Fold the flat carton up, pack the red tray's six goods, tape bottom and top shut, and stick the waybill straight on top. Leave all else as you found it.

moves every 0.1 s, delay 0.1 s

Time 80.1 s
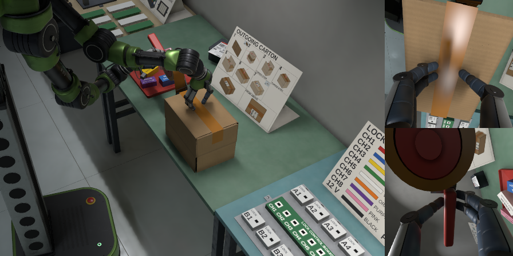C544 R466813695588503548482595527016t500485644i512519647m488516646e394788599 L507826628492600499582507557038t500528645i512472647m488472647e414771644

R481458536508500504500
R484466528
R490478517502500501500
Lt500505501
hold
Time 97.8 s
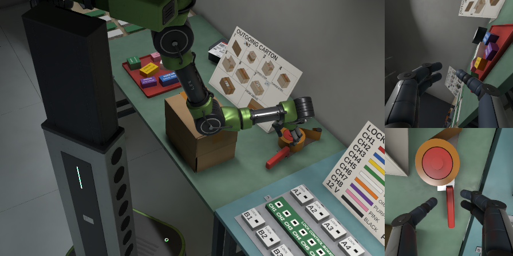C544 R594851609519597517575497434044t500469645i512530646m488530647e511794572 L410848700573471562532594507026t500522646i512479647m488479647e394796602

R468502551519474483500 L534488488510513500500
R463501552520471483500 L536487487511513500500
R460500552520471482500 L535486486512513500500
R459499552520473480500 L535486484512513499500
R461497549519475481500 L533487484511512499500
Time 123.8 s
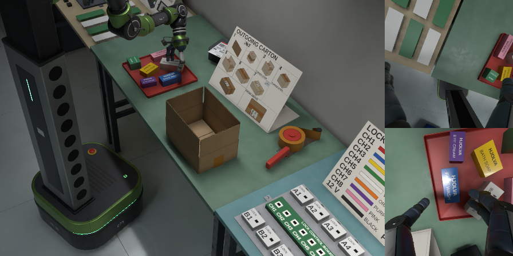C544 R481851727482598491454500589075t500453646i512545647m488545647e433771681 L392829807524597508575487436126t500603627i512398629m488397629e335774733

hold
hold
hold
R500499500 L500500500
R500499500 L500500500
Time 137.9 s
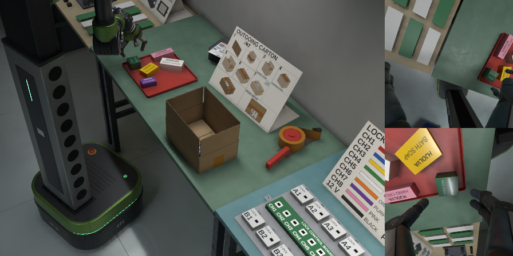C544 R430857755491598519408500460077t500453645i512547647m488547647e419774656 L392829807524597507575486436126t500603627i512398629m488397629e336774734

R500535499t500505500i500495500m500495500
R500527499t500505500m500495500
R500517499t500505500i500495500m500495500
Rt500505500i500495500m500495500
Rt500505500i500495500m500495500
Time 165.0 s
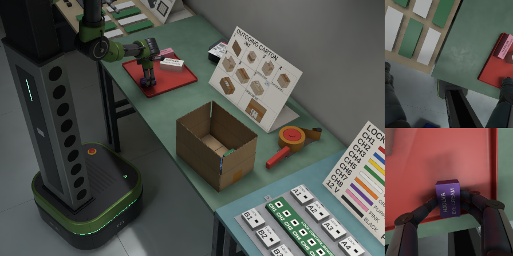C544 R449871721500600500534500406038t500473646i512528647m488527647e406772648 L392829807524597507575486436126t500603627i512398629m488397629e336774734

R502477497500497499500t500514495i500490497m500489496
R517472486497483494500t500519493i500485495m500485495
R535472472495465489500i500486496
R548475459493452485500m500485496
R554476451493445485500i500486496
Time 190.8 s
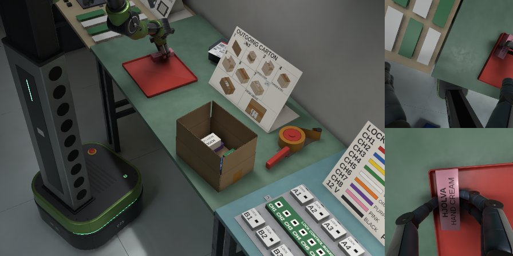C544 R464871775512597519553510416036t500474646i512526647m488526647e432771686 L392829807524597507575486436126t500603627i512398629m488397629e336774734

R500487499t500514495i500490497m500489497
R500472499t500520492i500486495m500485495
R500450499
R500432499t500518494i500485496
R500421497501496500500m500484496
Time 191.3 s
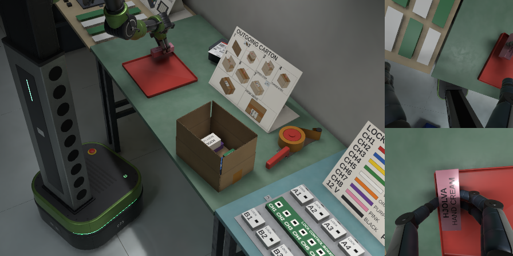C544 R464857775512597519553510416033t500476645i512526647m488526646e428773679 L392829807524597507575486436126t500603627i512398629m488397629e336774734

R501417494500491500500
R505418486500481500500
R510421477499472500500
R516431462499465500500
R521442448500462500500
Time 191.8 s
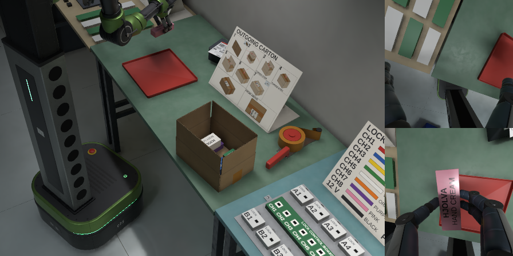C544 R466825769507597522574510433033t500476645i512526647m488526647e427773673 L392829807524597507575486436126t500603627i512398629m488397629e336774734

R526459435502463498500
R528473427504467496500
R529487421509475488500
R528495420513482481500
R526501419512484472500
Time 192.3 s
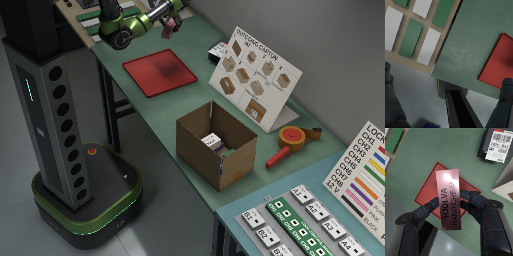C544 R478814740507594533595503470033t500476645i512526647m488526647e422774665 L392829807524597507575486436126t500603627i512398629m488397629e336774733

R526503420508482465500
R525503423499475460500
R525503427490467458500
R523503433480460460500
R521503439473456465500
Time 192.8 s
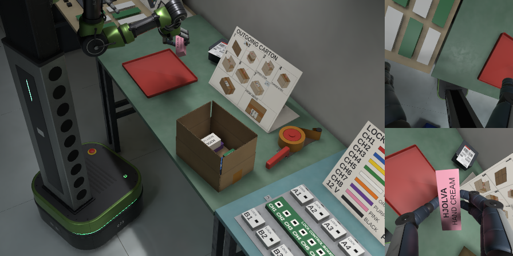C544 R489815710540582542588453506033t500476645i512526647m488526647e403773656 L392829807524597507575486436126t500603627i512398629m488397629e336774734

R520502443467453473500
R520501445462452480500t500516495i500484495m500484495
R522501444459452489500
R523501442457453498500
R527501436458457509500
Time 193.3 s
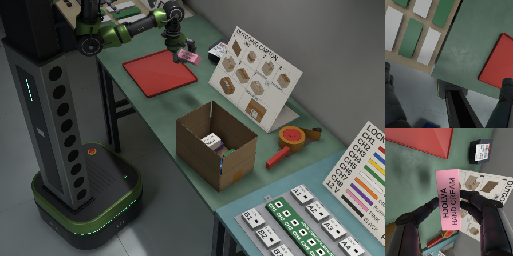C544 R498815686539588527545457578033t500476645i512526646m488526647e404773657 L392829807524597507575486436126t500603627i512398629m488397629e336774734

R530502431460462519500
R532502426466471527500
R533502423474478532500
R534502421483485534500
R534501420490488533500
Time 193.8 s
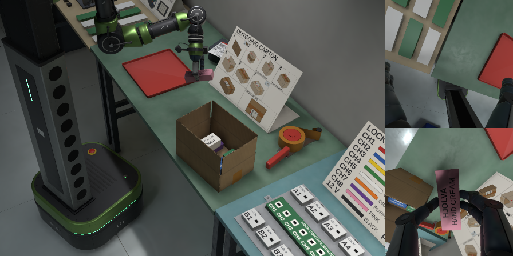C544 R510817657500600495512505599033t500476645i512526646m488526647e427774664 L392829807524597507575486436126t500603627i512398629m488397629e336774734

R532501419494482524500
R530501419497473513500
R528502420498465505500
R528502420499461501500
R529502421499460500500
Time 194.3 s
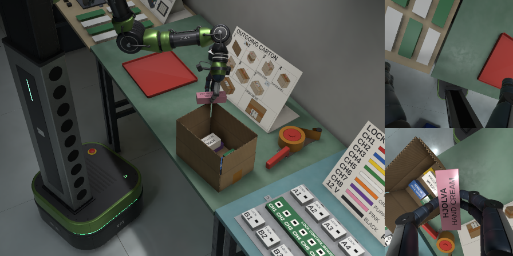C544 R522818624482597486475509596033t500476645i512526646m488526647e442772660 L392829807524597507575486436126t500603627i512398629m488397629e336774733

R529502421499461499500
R530502420499466499500
R528502424499473498500
R521500444499483498500
R511500468
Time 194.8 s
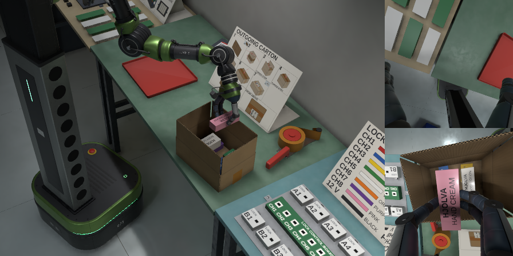C544 R533819593490597480436509577033t500476645i512526646m488526647e448769651 L392829807524597507575486436126t500603627i512398629m488397629e336774734

hold
hold
hold
hold
hold
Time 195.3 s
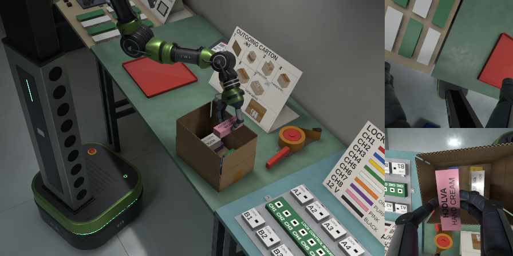C544 R534819590491597479434510575033t500476645i512526646m488526647e449769650 L392829807524597507575486436126t500603627i512398629m488397629e336774734

hold
R498499500
hold
hold
R498498500
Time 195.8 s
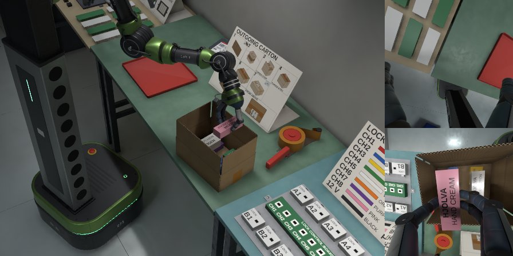C544 R534819590491597479434510575033t500476645i512526646m488526647e448769650 L392829807524597507575486436126t500603627i512398629m488397629e336774734

hold
hold
R498515499
R498532499500501500500
R497550499
R498557499
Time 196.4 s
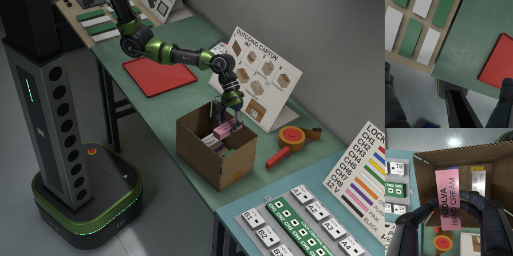C544 R534827590491597479435510575033t500476645i512526646m488526647e449769650 L392829807524597507575486436126t500603627i512398629m488397629e336774734

R498561500
R498560500
R498555500
R498549500
R499539500
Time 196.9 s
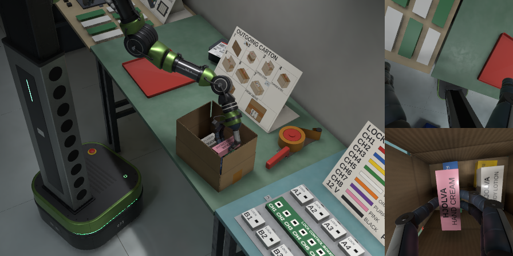C544 R534850590490597479435510575033t500476645i512526646m488526647e455766647 L392829807524597507575486436126t500603627i512398629m488397629e336774734

R498529501
R499516501
hold
R499501500
hold
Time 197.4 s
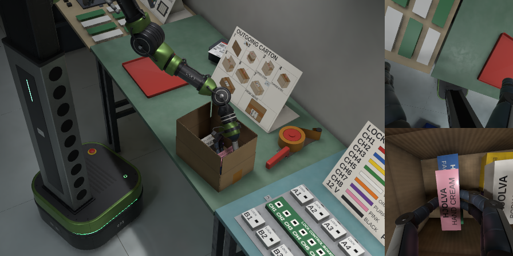C544 R534859590491597479435510575033t500476645i512526646m488526647e459764645 L392829807524597507575486436126t500603627i512398629m488397629e336774734

Rt500515496m500483494
hold
Rt500508498i500492498m500492498
Rt500501499i500501500m500501500
Rt500500499i500502500m500502500
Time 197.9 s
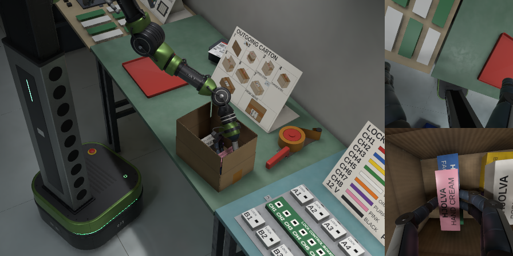C544 R534860590491597479435510575034t500475645i512525646m488525646e459764645 L392829807524597507575486436126t500603627i512398629m488397629e336774734

Rt500498499i500503500m500503500
Rt500497500i500504500m500504500
Rt500491500i500508500m500508500
Rt500483501i500515500m500515500
Rt500477501i500522500m500521500
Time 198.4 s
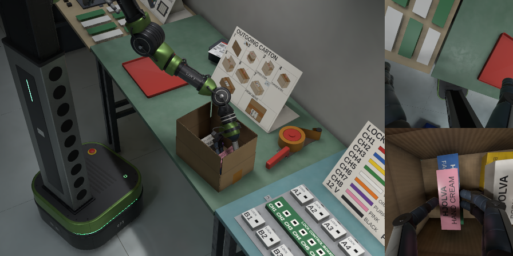C544 R534859590491597479435510575047t500468645i512532647m488532646e459764645 L392829807524597507575486436126t500603627i512398629m488397629e336774734

Rt500474500i500526500m500525500
Rt500478500i500521500m500522500
hold
hold
hold
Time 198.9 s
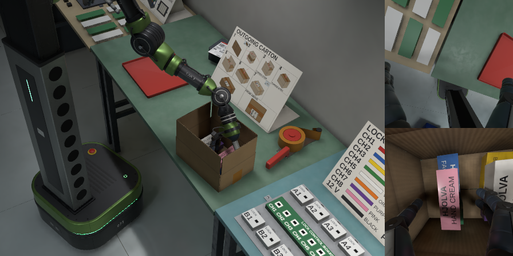C544 R534859590491597479435510575108t500437646i512562647m488562647e459764645 L392829807524597507575486436126t500603627i512398629m488397629e336774734

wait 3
R499493500
R499482500
R497467501
R494454503
R491443506
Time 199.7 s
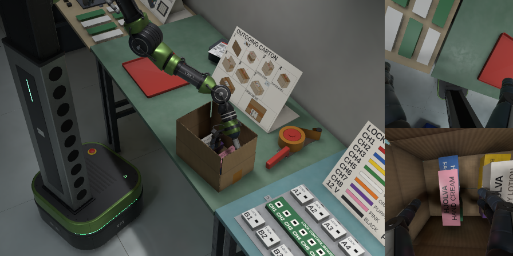C544 R534851590491597479435510575110t500436646i512562647m488563647e453767648 L392829807524597507575486436126t500603627i512398629m488397629e336774734

R489436509
R489432509
R491430507
R493441512501500501500 L499499499
R494460526503500501500 L499498499
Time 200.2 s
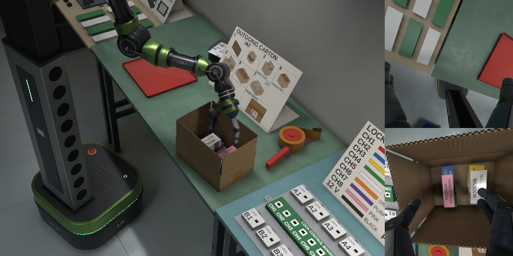C544 R530827593491597479435511575110t500436646i512562647m488563647e444770652 L392829807524597507575486436126t500603627i512398629m488397629e336774734

R492479543506500501500 L499497498500499500500
R490488557508499502500 L499496497500498500500
R488491566510498502500 L499495497
R486492570510497502500 L499495497500498500500
R485494571510497502500 L500495497500498500500
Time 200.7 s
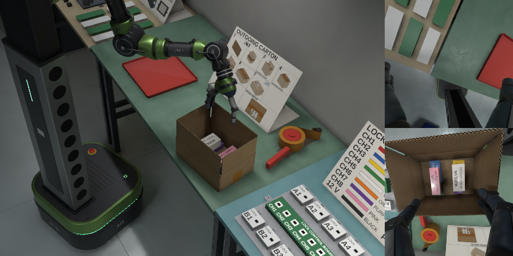C544 R528819613490599488434503575110t500436646i512562647m488563647e438772658 L392828806523597507576486437126t500603627i512398629m488397629e335774732

R485495572510496502500 L500495497501498500500
R485497572510495502500 L500494497501498500500
R486498572510494501500 L500495496500498500500
R485500572509493501500 L500495496500498499500
R485500572509492501500 L500495496500498499500
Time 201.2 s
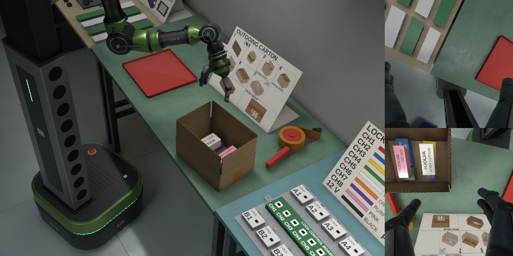C544 R522817643489599500429492570110t500436646i512562647m488563647e430774662 L392826805523597509578487439126t500603627i512398629m488397629e334774731

R484500572509492501500 L499495497500498500500
R484499572509491501500 L499494497500498500500
R483498572509491501500 L500494497500498500500
R483497572509490501500 L500494497500498500500
R482496571509490502500 L500495497500498500500
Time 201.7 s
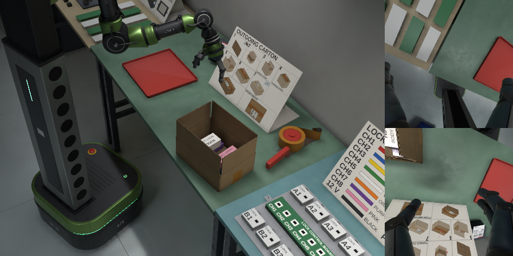C544 R516817673487599509421484559110t500436646i512562647m488563647e426774664 L393824804523597509580487442126t500603627i512398629m488397629e334774729

R481495571509490502500 L499495496500497500500
R481494571509491501500 L500495496
R481493571509491501500 L500495496500498499500
R481493571509491501500 L500495497500498499500
R481493571509491501500 L500495497500498500500
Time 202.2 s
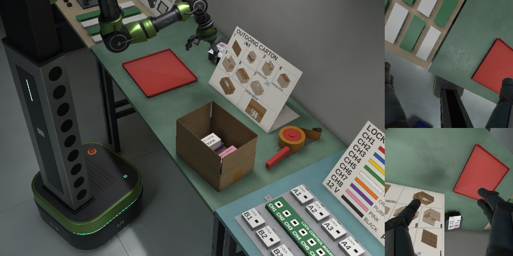C544 R509815703484597518414477545110t500436646i512562647m488563647e426774666 L393822803523597510582486444126t500603627i512398629m488397629e333774727

R481493572510491501500 L500494497500498500500
R481493571510491501500 L500494496500498500500
R481493567509492501500 L500495496500498500500
R482493560508493500500 L499495496500498500500
R485495546507495500500
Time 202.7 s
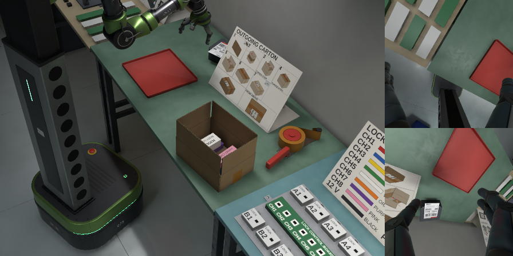C544 R502812732480594527409471531110t500436646i512562647m488563647e431773672 L393820802522597511584487447126t500603627i512398629m488397629e332774726

R490496527
hold
L500499499
R499499500
hold
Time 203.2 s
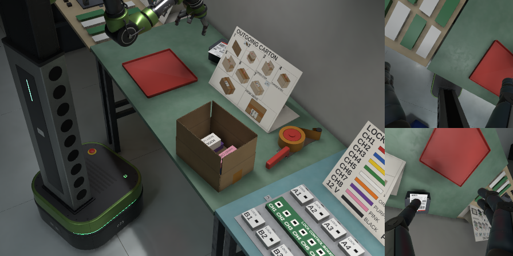C544 R499811742479593531408470527110t500436646i512562647m488563647e431773673 L393819801522597511584487447126t500603627i512398629m488397629e332774725

hold
B499496499
B497490496
B494483494
B492476491
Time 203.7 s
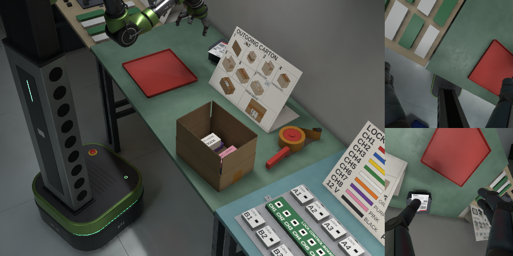C544 R501811738479593531409470528110t500436646i512562647m488563647e433773669 L396820799523597510583486447126t500603627i512398629m488397629e334774722

B490468489
B488462486
B485456484
B483451483
B482446481
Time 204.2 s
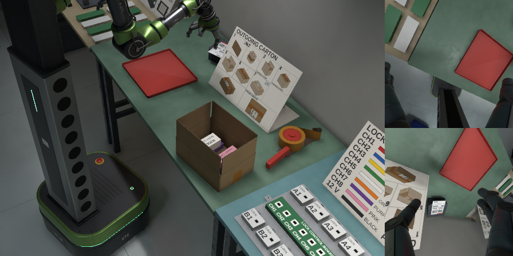C544 R515811710481593533410470532110t500436646i512562647m488563647e443773646 L414820777523597509580486442126t500603627i512398629m488397629e348774704

B481443479
B479439478
B478436477
B477433476
B477432475
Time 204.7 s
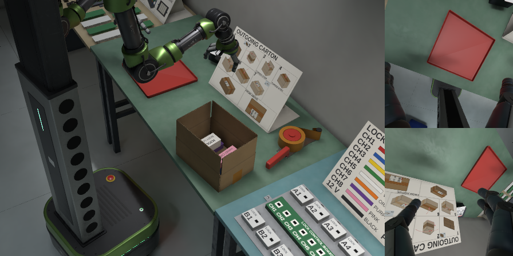C544 R534811667484593534413470540110t500436646i512562647m488563647e457773608 L438819741524597507575486436126t500603627i512398629m488397629e366774675

B477432475
B477432476
B477433476
B477435476
B478438477
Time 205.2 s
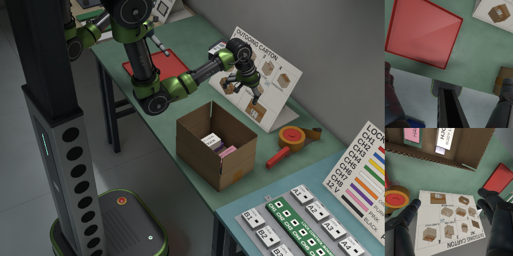C544 R550811617487592536417470548110t500436646i512562647m488563647e468773566 L462819700524597505569487429126t500603627i512398629m488397629e384774641

B480441479
B482444480
B483449482
B485454484
B487460486
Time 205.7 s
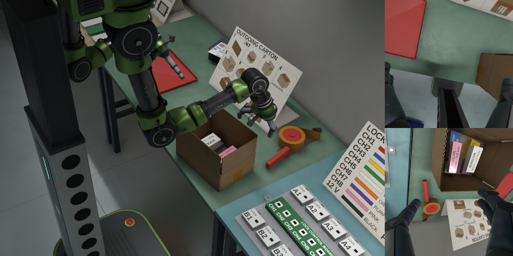C544 R560811577489592537421470553110t500436646i512562647m488563647e474773533 L477819666524597504564487424126t500603627i512398629m488397629e396774613

B489466487
B491473490
B493480493
B495487495
B498494497
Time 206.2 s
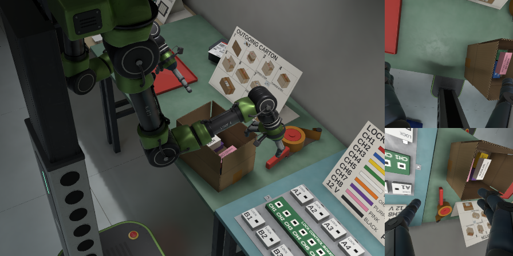C544 R563811558491592537423470556110t500436646i512562647m488563647e476773517 L484819650524597503561487422126t500603627i512398629m488397629e400774600

hold
hold
hold
hold
hold
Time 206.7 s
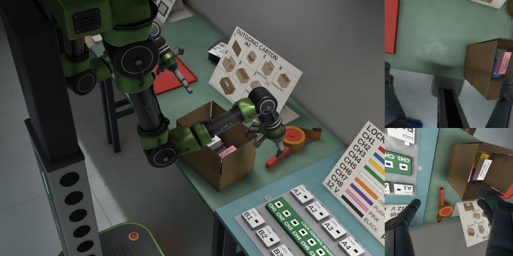C544 R563811558491593537423470556110t500436646i512562647m488563647e476773516 L484820650525597502561486422126t500603627i512398629m488397629e400774599

R501515497 L498507499500499500500
R503530498 L498516500500498500500
R503541498 L500525498
R503541498 L502527496500500499500
R502529498 L502521495
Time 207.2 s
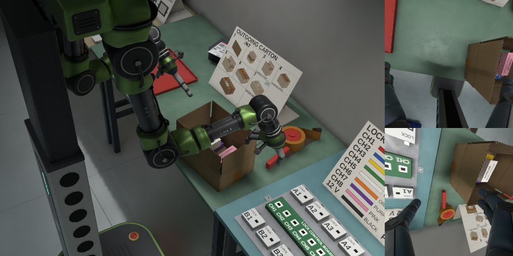C544 R564822557490592537423470556110t500436646i512562647m488563647e475773516 L484826649524597503562486423126t500603627i512398629m488397629e400774599

hold
hold
hold
hold
hold
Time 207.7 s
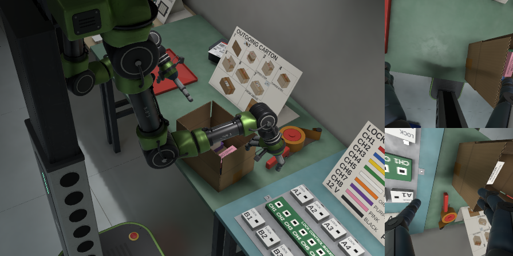C544 R565826557491592537423470556110t500436646i512562647m488563647e475773516 L484829649525597502562486423126t500603627i512398629m488397629e400774599

hold
hold
L499499500
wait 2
R496510502 L501509500500501500500
R493520505 L504520500
R490528507500501500500 L506528500500502500500
R489529508 L507529499
